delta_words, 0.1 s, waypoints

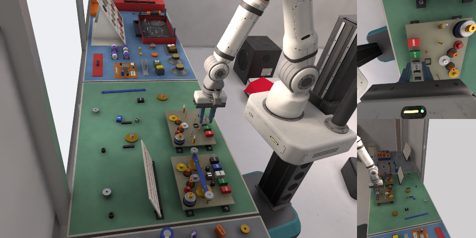R 175 673 836, 0 100 0, -98 0 -19, 27. Base. Camera 730, 7 63 77, 99 -10 0

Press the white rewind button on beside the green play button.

R down 2 tipaway 0 close 26 B499500500
